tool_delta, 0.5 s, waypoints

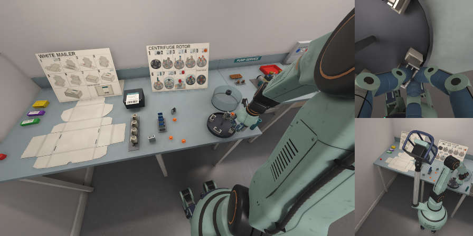R 319 544 345, -5 100 7, 80 8 -59, 0, tips 0 -10 147, 6 4 145, -6 3 146. Base. Head -17 53. Camera 1477, 0 80 60, 100 0 0

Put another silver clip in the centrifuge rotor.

R500500500500500500507t500496500i504502500m496502500 B500500500
